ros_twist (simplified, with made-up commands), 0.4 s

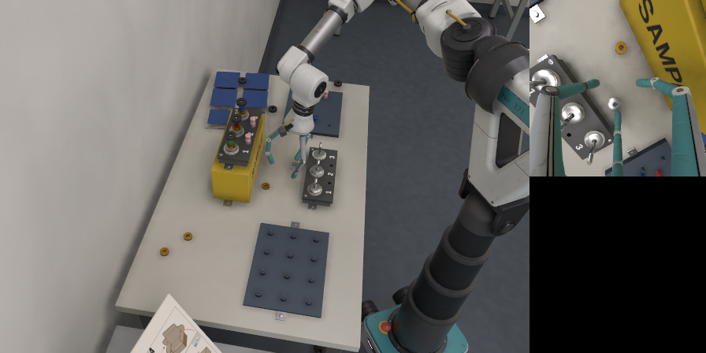R 316 -441 32, 16 0 -99, 0 -100 0, 80, tips 0 -46 200, 40 23 200, -40 23 200. Base. Camera 743 461 1063, -25 -63 -74, -94 35 2

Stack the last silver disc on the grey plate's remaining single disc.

twist: {linear: {x: 0.000, y: 0.000, z: 0.000}, angular: {x: 0.00, y: 0.00, z: 0.00}}
gripper: {position: 0.063}
thumb: {thumb_x: 0.000, thumb_y: 0.027, thumb_z: -0.044}
index: {index_x: -0.022, index_y: -0.013, index_z: -0.044}
middle: {middle_x: 0.022, middle_y: -0.013, middle_z: -0.040}
cmd_vel: {linear: {x: 0.000, y: 0.000}, angular: {z: 0.000}}
